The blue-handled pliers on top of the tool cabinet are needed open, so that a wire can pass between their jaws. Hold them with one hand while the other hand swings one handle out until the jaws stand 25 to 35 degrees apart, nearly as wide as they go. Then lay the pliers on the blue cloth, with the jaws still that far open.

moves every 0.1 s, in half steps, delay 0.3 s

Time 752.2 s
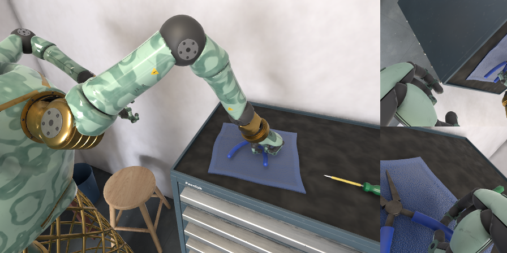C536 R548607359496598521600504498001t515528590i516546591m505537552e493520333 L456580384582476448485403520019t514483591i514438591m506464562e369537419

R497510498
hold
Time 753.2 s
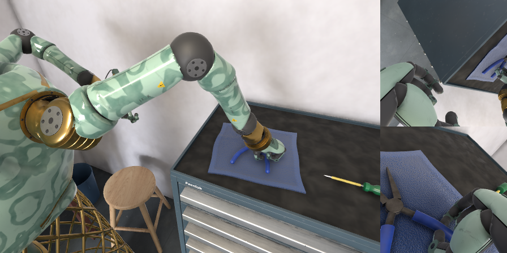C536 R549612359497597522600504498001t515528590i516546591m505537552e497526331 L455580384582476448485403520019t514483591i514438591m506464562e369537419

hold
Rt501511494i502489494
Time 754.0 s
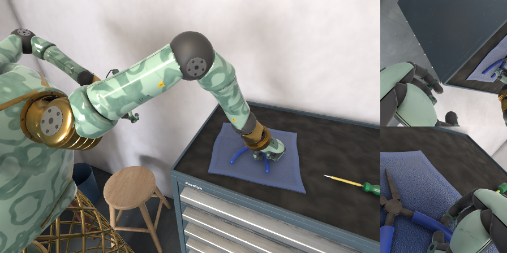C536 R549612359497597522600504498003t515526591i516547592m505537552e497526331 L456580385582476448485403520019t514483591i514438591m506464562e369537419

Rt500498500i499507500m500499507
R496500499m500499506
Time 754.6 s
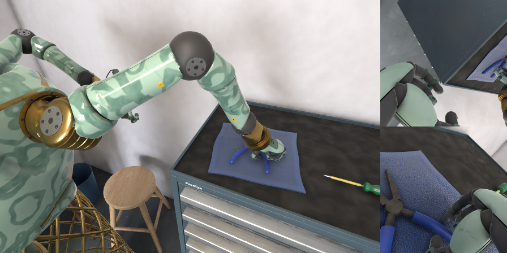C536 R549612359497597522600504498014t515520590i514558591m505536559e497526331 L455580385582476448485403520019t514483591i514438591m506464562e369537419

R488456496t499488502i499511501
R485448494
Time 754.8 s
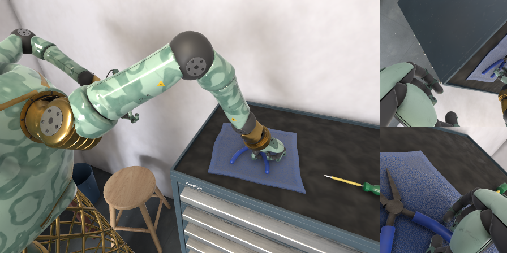C536 R549611359497598522600504498014t514520590i514558591m505536561e496525331 L456580385582476448485403520019t514483591i514438591m506464562e369537419

R483446493
R479446492
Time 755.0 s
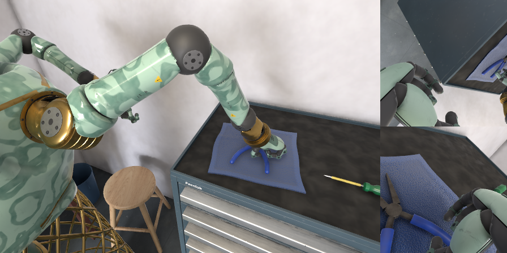C536 R549608359497597522600503498018t514518591i514561591m505537562e495522332 L456580385582476448485403520019t514483591i514438591m506464562e369537419

R472448491
R469450488
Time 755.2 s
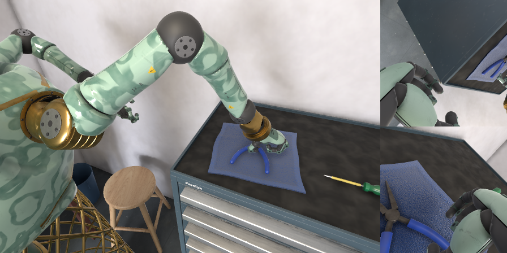C536 R547603358497597522600504498030t513510592i513568592m505537562e492518333 L455580385582476448485403520019t514483591i514438591m506464562e369537419

R466452486
R469466488
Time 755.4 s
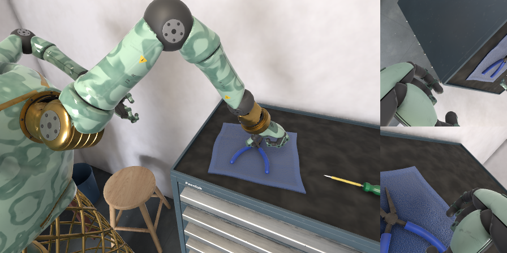C536 R545597358497597522600503498033t513508592i513570592m505537562e488513333 L455580385582476448485403520019t514483591i514438591m506464562e369537419

R483484493
L497500498
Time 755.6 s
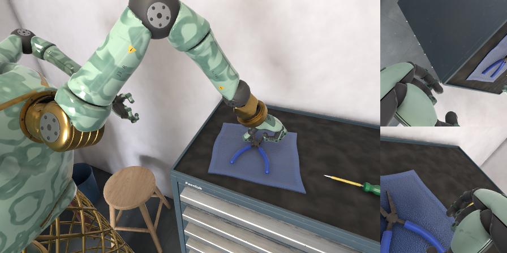C536 R542591357497597522600503498033t513508592i513570592m505537562e484509333 L455580385582476448485403520019t514483591i514438591m506464562e370537419

hold
hold
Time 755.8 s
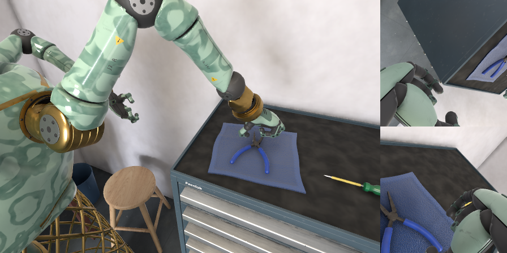C536 R539587355497597522600503497033t513508592i513570592m505537562e480505332 L455580384582476448485403520019t514483591i514438591m506464562e370537419

hold
hold
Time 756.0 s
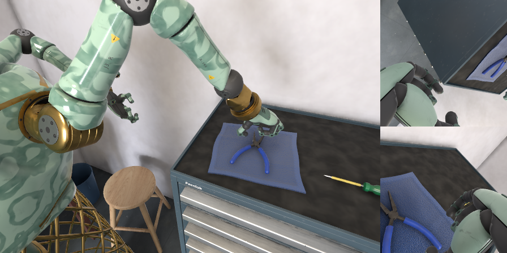C536 R539586355497597522600503497033t513508592i513570592m505537562e479505333 L455580384582476448485403520019t514483591i514438591m506464562e370537419

hold
hold
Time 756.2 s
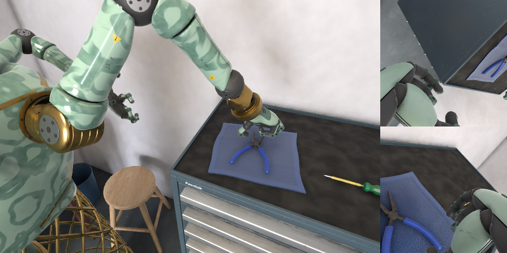C536 R539587355497597522600504497033t513508592i513570592m505537562e480505333 L456580384582476448485403520019t514483591i514438591m506464562e370537419

hold
hold
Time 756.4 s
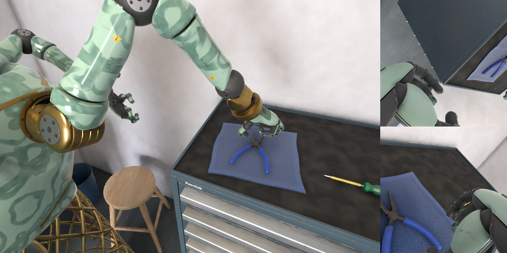C536 R539587355497597522600504498033t513508592i513570592m505537562e479505333 L455580384582476448485403520019t514483591i514438591m506464562e370537419

hold
hold
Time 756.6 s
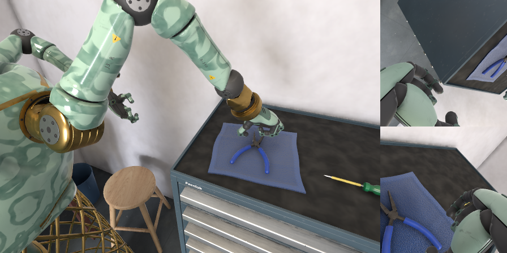C536 R539587355497597522600504498033t513508592i513570592m505537562e479505333 L455580384582476448485403520019t514483591i514438591m506464562e369537419

hold
hold
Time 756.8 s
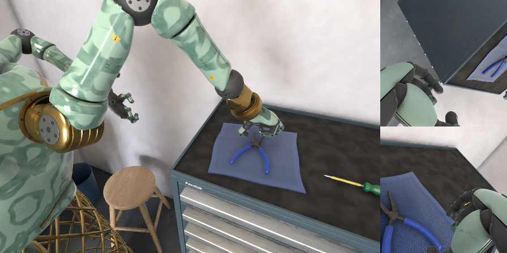C536 R539587355497598522600504498033t513508592i513570592m505537562e480505333 L455580384582476448485403520019t514483591i514438591m506464562e370537419

hold
hold
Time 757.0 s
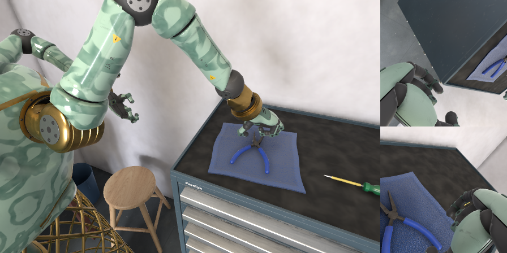C536 R539587355497598522600504498033t513508592i513570592m505537562e480505333 L455580384582476448485403520019t514483591i514438591m506464562e370537419

hold
hold
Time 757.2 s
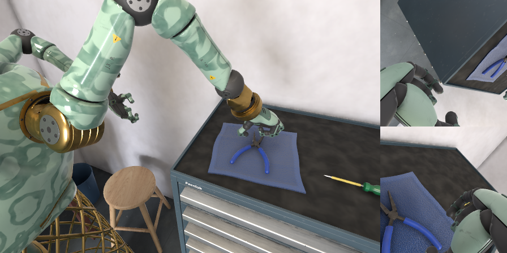C536 R539587355497597522600504498033t513508592i513570592m505537562e480505333 L455580384582476448485403520019t514483591i514438591m506464562e370537419

done
